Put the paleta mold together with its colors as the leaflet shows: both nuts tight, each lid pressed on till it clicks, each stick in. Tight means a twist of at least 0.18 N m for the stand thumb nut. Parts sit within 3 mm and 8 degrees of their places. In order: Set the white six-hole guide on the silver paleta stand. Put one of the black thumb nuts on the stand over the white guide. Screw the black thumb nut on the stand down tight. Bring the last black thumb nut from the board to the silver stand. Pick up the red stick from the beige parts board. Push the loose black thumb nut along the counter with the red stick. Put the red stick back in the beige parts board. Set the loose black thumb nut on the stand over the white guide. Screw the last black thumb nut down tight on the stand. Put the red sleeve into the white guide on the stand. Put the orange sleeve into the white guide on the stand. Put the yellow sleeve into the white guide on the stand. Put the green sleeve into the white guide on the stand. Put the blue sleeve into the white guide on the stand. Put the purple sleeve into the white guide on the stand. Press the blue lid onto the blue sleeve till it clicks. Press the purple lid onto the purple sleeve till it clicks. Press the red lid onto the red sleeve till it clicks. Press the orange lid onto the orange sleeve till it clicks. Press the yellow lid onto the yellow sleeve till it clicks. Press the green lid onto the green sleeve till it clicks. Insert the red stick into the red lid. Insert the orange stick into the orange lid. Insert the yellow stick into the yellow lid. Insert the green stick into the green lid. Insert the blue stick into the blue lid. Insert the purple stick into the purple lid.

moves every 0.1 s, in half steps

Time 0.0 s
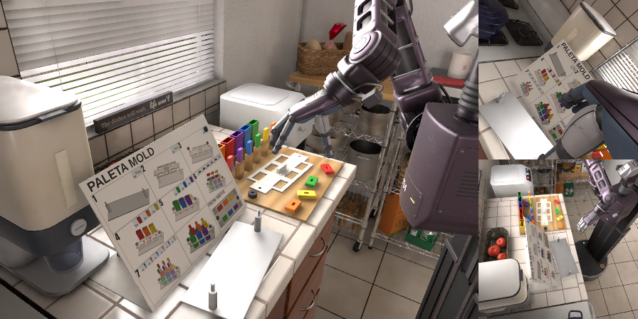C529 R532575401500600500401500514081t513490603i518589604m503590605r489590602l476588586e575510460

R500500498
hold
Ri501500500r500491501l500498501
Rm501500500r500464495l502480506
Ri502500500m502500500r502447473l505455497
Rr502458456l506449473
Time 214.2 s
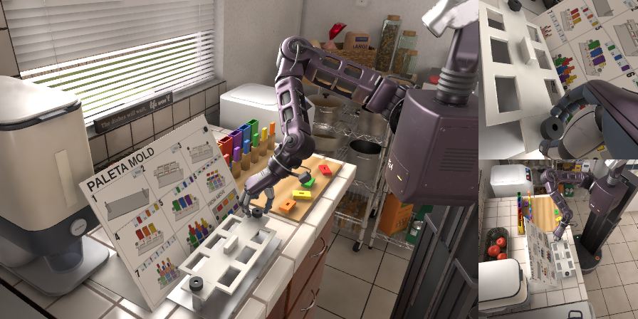C529 R517639440501600501405501469032t513517605i520561605m505561606r492533555l482532550e541556503

R498498500498410501500t500505500i500495500m500494500e531534580
R496498499498448501500
Rt500505500i500495500m500494499
R501500496500498500500t500502500i500495500m500494499
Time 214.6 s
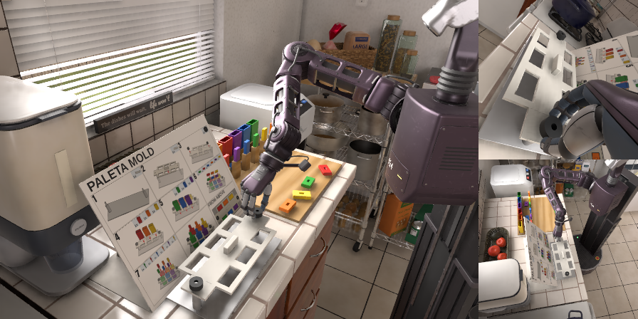C529 R517639440500600500426500433024t513520605i520557605m505556606r492533555l482532550e545560512

R500500498500500500500t500500499i500495500m500499500
Rt500503499i500499499m500499499
R502500500500516500500t501512497i499496498m500496498r499501499l500500499
R502500499500554500500t501518496i499494498m500493497r500500497l500500498
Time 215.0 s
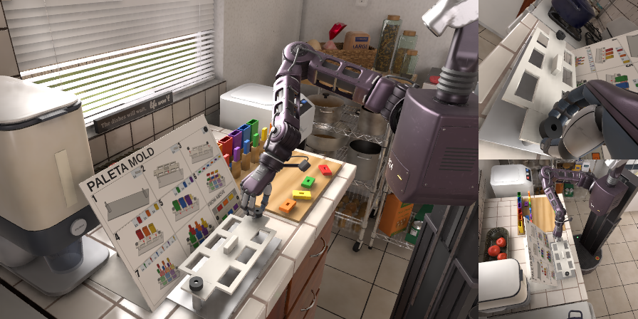C529 R517639440500600500424500435022t513520604i520556605m505554605r492533555l482533550e545561513

R500500498500590500500t501516496i499493498e475536469
R500500498500604500500t502515496i499492498m500492497r500500498l501500498e465522444
R500500498500606500500t503517495i498490497m500491496r500500498l501500498e461484408
R501500496500608500500t503519494i498490497m500490496r500500498e465448378
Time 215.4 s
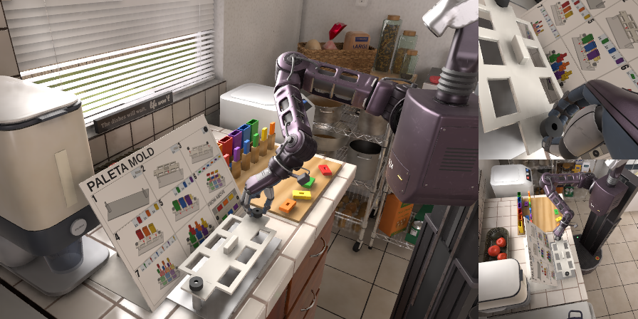C529 R517639440501600499400501497020t512522604i520555605m505554605r492533552l483533547e539565502

R500500498502608500500t503521494i498490497r500500498l500500498e477432360
R500500498502610500500r500500498l500500498e492430358
R500500500502610500500r500500498e507436366
R500498500502608500500e510464395
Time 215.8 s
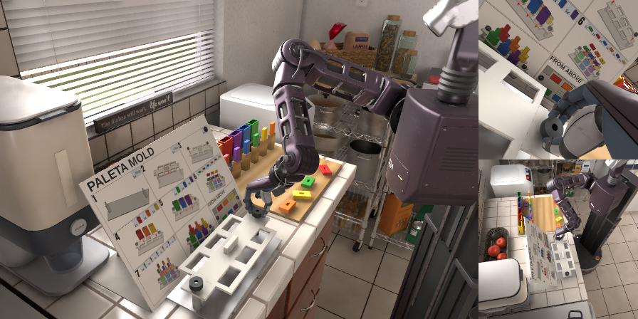C529 R517639440500600499426500567020t511521604i520555605m506554605r492533549l483533545e536551475

R500498500502608500500e503498431
R500500500500610500500t505521493r499501499l500501499e501508445
R500500500500594500500t503513497i499494499m499494498r500501499e503504455
R500500498500556500500t500502500i500499500m500499500r500500501l500500501
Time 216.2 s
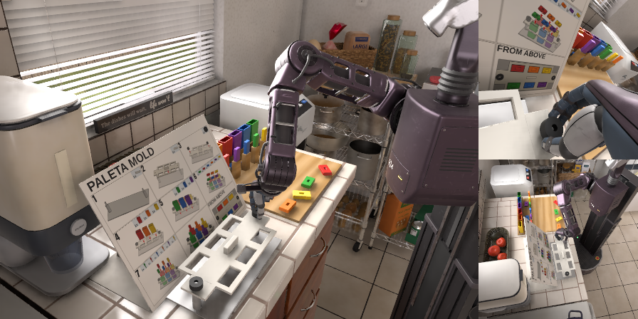C529 R517639440500600500490500599020t511521604i520555605m505554605r492534548l482533544e537551463

R498500500t500499500i500502500m500502500r500499501l500499501
Rt500497500i500504500m501504500
R500500500500486500500t501496500i500505500m500505500
R500500498500446500500i500503500e499498522
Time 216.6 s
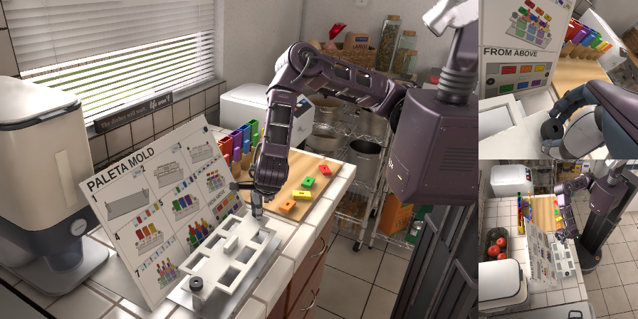C529 R517639440500600500495500600028t511518605i520558605m506558605r492533549l482533545e537551462

R500498498500410500500e498496541
R502498499500396502500t501500500i500501500m500502500r500500502l501500501
R502498499500394502500
R500500498500392500500t501501500r500501504l500501503
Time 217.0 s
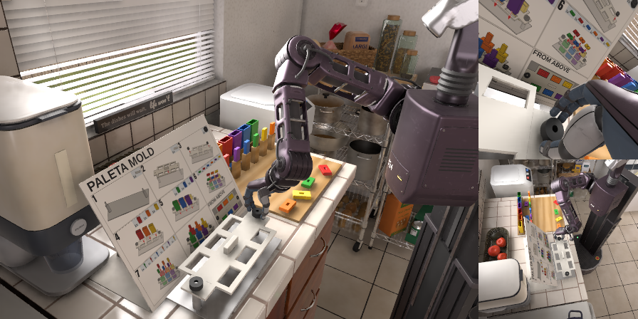C529 R517639440500600500433500574032t512516605i520560605m505561605r492533551l482532546e538548470

R501500496500392500500e500508582
R500498498500392500500i500501500r500500502l500500502e499534619
R500500500500394502500r500500502e507544630
R500500500500394502500l500500501e520554635
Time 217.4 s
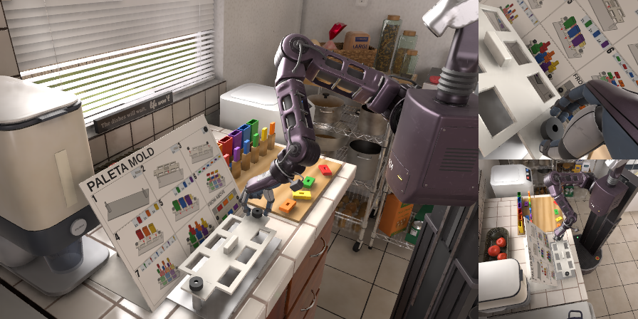C529 R517639440500600500400500507032t512517605i520561605m505561605r492533554l482533548e538552491

R502500499500394500500l500500502e531562631
R500498500500394500500e537546608
R498498500498408501500t500506500i500495500m500495500r500500501e533522574
R499498498498446501500
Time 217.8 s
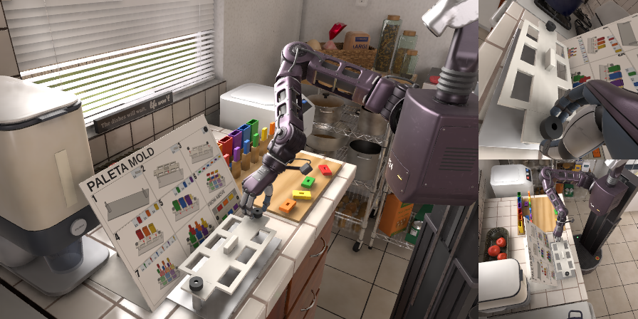C529 R517639440500600501421500439029t512518605i520560605m505560605r492533555l482533550e545560511

Rt500506500i500495500m500495500
Rt500500499i500495500m500495500
Ri500495500m500499500
R500500498500500500500t500506499i499499500m500498499
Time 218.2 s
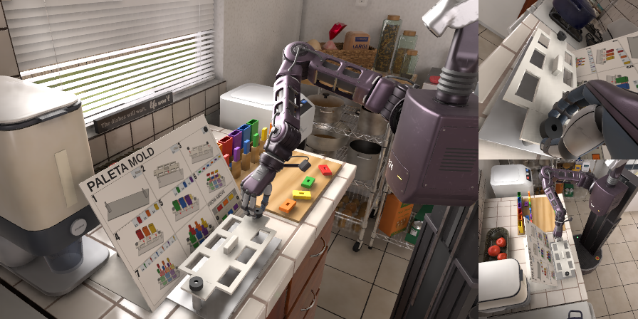C529 R517639440499600500426500433024t512519604i521555606m505555606r492533556l482533550e545560513

R502500500500514500500t501515497i499497499m500495498r500501498l500500498
R502502500500554498500t502522494i498493497m500492496r500500497
R500500498500590500500t502523493i498490497m499490496l501500498e474536471
R499500498500606500500i498489496r500500498l501501498e464526439
